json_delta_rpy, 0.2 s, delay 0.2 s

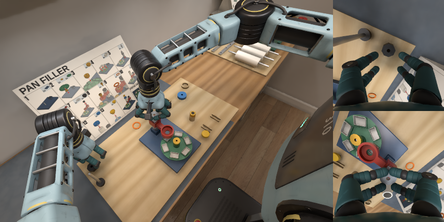R 481 45 124, 0 -1 -100, 76 65 0, 0, tips 19 -7 108, 19 9 109, -19 12 110, -19 -13 110. L 561 287 55, -1 0 -100, 92 38 0, 41, tips 18 29 131, 19 -29 131, -19 -29 131, -19 29 131. Base. Camera 204 262 608, 43 -43 -79, -74 -67 -3

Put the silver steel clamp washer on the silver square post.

{"right": {"position": {"x": -0.7, "y": 0.2, "z": -4.0}}}
